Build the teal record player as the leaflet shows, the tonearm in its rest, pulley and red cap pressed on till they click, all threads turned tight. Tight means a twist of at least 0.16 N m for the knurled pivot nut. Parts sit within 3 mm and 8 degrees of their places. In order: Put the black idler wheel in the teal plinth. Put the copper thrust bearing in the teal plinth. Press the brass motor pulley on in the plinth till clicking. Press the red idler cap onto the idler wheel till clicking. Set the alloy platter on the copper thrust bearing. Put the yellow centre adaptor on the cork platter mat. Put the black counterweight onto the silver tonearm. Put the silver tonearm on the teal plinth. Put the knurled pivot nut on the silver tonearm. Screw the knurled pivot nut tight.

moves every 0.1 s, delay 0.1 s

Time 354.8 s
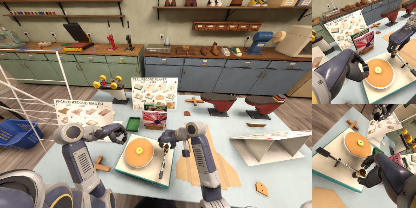C543 R517652315500600500402500521035t515522625i524572625m506572626r490540566l479539560e556638248 L460627312540591487470500405009t514469624i515435625m507455563r490457555l478458550e450639249

R500499499500466500500
R501499499500479500500
R500500499
R500500499
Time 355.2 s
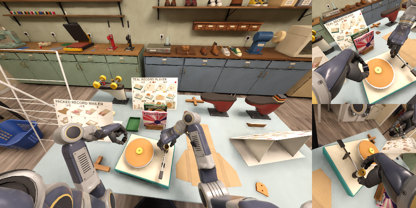C543 R517652315500600500403500475035t515522625i524572625m506572626r490540566l479539560e557634259 L460627312540591487470499405009t514469624i515435625m507455563r490457555l478458550e450638249

hold
Rt500506500i500496500m500495500
Rt500507500i500495500
Rm500494500
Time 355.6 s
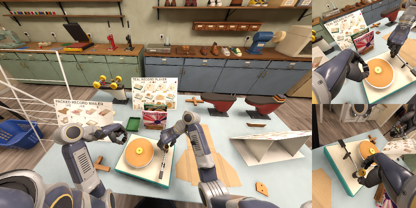C543 R517652315500600500403500475031t515524625i524570625m506570626r490540566l479539560e557634260 L460627312540591487470499405009t514469624i515435625m507455563r490457555l478458550e450639249

Rt500506500i500495500m500494500
Rt500505500i500495500m500494500
Rt500500499i500495500m500497500
Ri500497500m500500499
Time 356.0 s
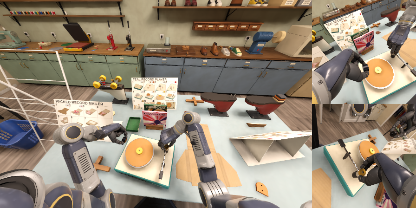C543 R517652315500600500403500475021t515529625i524564626m507565626r490540566l479539560e557634259 L460627312540591487470499405009t514469624i515435625m507455563r490457555l478458550e450639249

Rt501513496i499496498m499493497r500500499l500500499
Rt502524493i499492497m499489495r500500497l501500497
Rt502524493i499491497m499488496
Rt502521494m500489496r500500497
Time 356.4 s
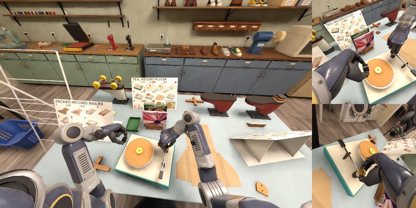C543 R517652315500600500403500475018t516531624i524563625m506564625r490540564l479539558e557634259 L460627312540591487470499405009t514469624i515435625m507455563r490457555l478458550e450639249

Rt501521493r500500497l501500497
Ri498491497m500488495
Rt501522493r500500497
Rt501522492r500500497l500500498
R500499499500501500500l500500498
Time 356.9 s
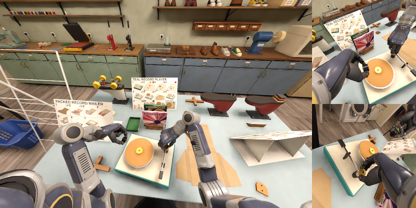C543 R517652315500600500403500475018t515531624i524563625m506564626r490540560l479539555e557634259 L459627312540591487470499405009t514469624i515435625m507455563r490457555l478458550e450639249

R500499499500508500500r500501497l500500498
R500500499500516500500l500501498
R500500499500520500500
R500499499501521500500
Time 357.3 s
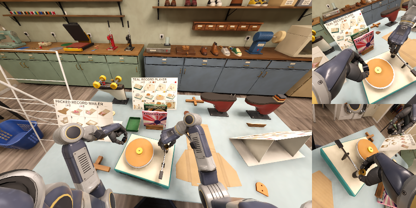C543 R517652315500600500401500487018t515531624i524563625m506564626r490540558l479540552e557635256 L459627312540591487470499405009t514469624i515435625m507455563r490457555l478458550e450639249

R500499499501521500500t502523492i498490497m499487495r499501499l500501499
R500500499500520500500
R500500499500520500500
R500499499500520500500t503524491m500486494r500502499l500501500
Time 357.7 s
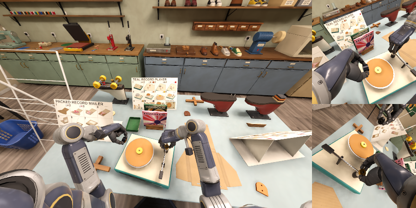C543 R517652315500600500402500519017t515531624i524563625m506564626r490541556l478541551e556638248 L460627312540591487470499405009t514469624i515435625m507455563r490457555l478458550e450639249

R500499500500520500500t504526490i498489496
R500500500500519500500t505528489i498488496m500484493
R500500500501515500500m499484493
R500500499500496500500t507528489
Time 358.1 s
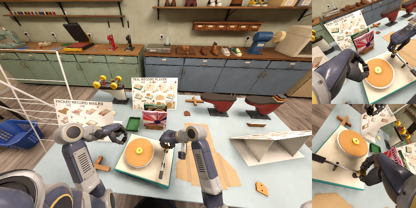C543 R517652315500600500413500549017t512531624i524562625m507565626r490543556l478542551e556639240 L460627312540591487470500405009t514469624i515435625m507455563r490457555l478458550e450639250

hold
R501500500
hold
hold
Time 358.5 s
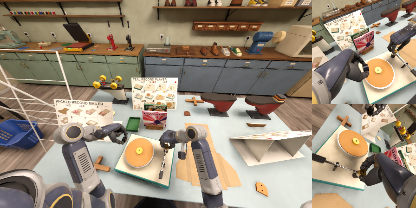C543 R517652315500600499410500543017t513531624i524562625m506564626r490543556l478542551e556638242 L460627312540591487470499405009t514469624i515435625m507455563r490457555l478458550e450639249

R500500499500507500500
R500499499500514500500
R500499499500516500500t508528489
R500500500501515500500
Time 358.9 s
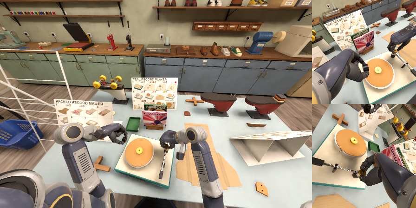C543 R517652315500600499415500552017t512531624i524562625m506565626r490543556l478542551e556639240 L460627312540591487470499405009t514469624i515435625m507455563r490457555l478458550e450639250

R501499500501510500500t511528489i497488496
R501499500
hold
hold
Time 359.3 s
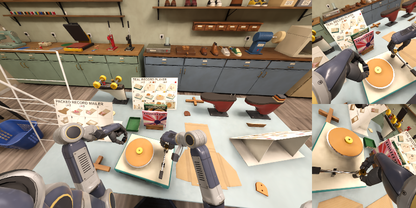C543 R517652315500600500423500564016t511531624i524562625m506564626r490543556l478542551e556639237 L460627312540591487470500405009t514469624i515435625m507455563r490457555l478458550e450639250

R501499500500507500500t512528489m499484493
R501500500500514500500
R501500500500517500500
R501499500500516500500
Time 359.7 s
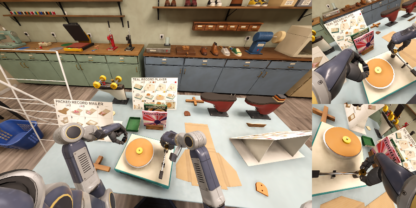C543 R517652315500600500431500573016t512531624i524562625m506564626r490543556l478542551e556639234 L460627312540591487470500405009t514469624i515435625m507455563r490457555l478458550e450639250

R501499500500510500500t513529488i497488495
hold
hold
hold
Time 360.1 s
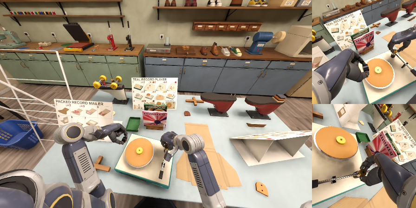C543 R517652315499600499440500580016t512531624i524561625m506564626r490543556l478542551e556639233 L460627312540591487470499405009t514469624i515435625m507455563r490457555l478458550e450639250

R502499500500508499500t514529488 Lt503481493
R502499500500515499500
R501499500501518500500
R502499500501517500500
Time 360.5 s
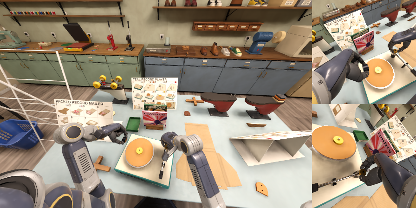C543 R517652315500600499448501585017t513531624i524561625m506565626r490543556l478542551e557639232 L460627312540591487470500405009t515469624i515435625m507455563r490457555l478458550e450639250

R502499501500511500500t515529488m499483492
hold
Rt503524490i498489496m500481491
R506499499t491511495i499492497m501486494
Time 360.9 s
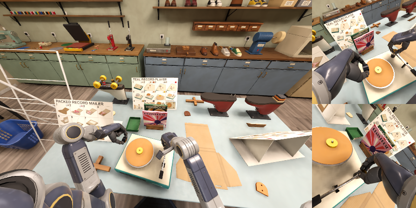C543 R516652315500600500462500592000t528550618i523558623m505561624r490543556l478542551e558639231 L460627312540590487470499405009t515469624i515435625m507455563r490457555l478458550e451638250

R502499497500500500500t490507497
Rt490508497m499489495
Ri499491497m499488495
Rt491509496i499490497
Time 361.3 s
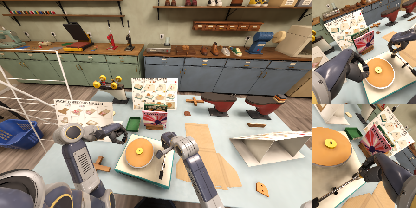C543 R516652315499600500462500592000t528551618i523558624m506559624r490543556l478542551e557639231 L460627312540591487470499405009t515469624i515435625m507455563r490457555l478458550e451639249

Rt493508497
Rt494502499i499494498m500492496r500500502l501499501
Rt491486504i500504500m501502499r500497503l501498503
Rt489472505i500513501m501511500r500498506l501497506
Rt488468506i501514502m501513501r500498508l501498507 Lt501482494
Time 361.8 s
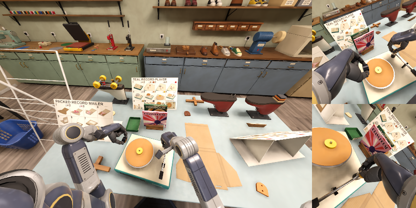C543 R515652315499600500462500592000t527550618i523560624m506561624r490541558l479540553e557639231 L460627312540591487470499405009t515469624i515435625m507455563r490457555l478458550e451639249

Rt486465506m500512501l500499505
Rt485471503i500504500m500505500r500500504
Rt493491501m500501500l500500501
R500501499500499500500t500504500i500499499m500499500
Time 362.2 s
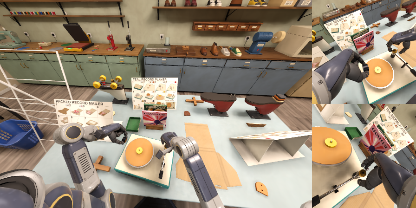C543 R516652315500600500462500592045t511512624i523572625m506573625r490540566l479539559e556639231 L459627312540591487470499405009t515469624i515435625m507455563r490457555l478458550e450639250

R502500498500495500500t504509501
R506499497500490500500
R507498497500486500500
R506499498500485500500
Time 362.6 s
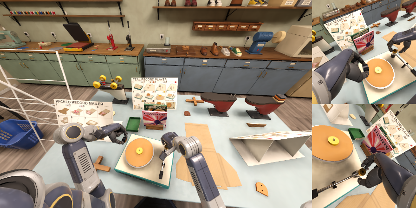C543 R518652315500600500450500587036t515521625i524572625m506572625r490540566l479539559e557639231 L460627312540591487470500405009t515469624i515435625m507455563r490457555l478458550e450639250

R503500499500485500500
R501500499500485500500
R500499498500485500500
R500499499500485500500
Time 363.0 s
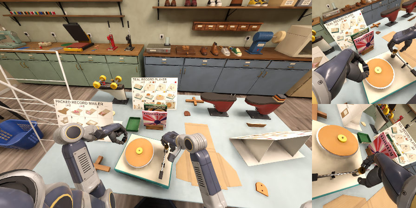C543 R518652314500600500433500575036t515521625i524572625m506572625r490540566l479539559e556639232 L460627312540591487470499405009t515469624i515435625m507455563r490457555l478458550e450639249

R501500499500485500500
R501500499500486500500
R501499498500486500500
R500499498500486500500i500499500
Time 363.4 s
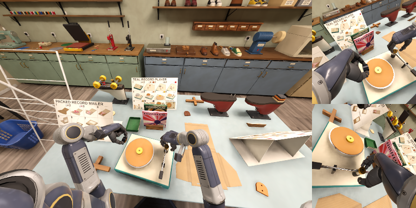C543 R519652314500600500419500558036t515521625i524573625m506572625r490540566l479539559e556639237 L460627312540591487470499405009t515469624i515435625m507455563r490457555l478458550e450639249

R500500499500490500500
hold
hold
hold
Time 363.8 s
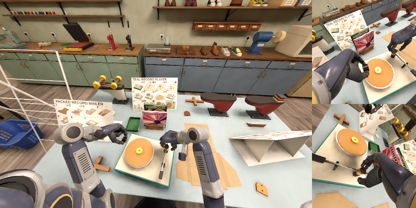C543 R519652314500600500412500548036t515521625i524572625m506572625r490540566l479539559e556639240 L460627312540591487470499405009t515469624i515435625m507455563r490457555l478458550e450639249

hold
hold
R500499499
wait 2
R497500501
R495500502
R496500501
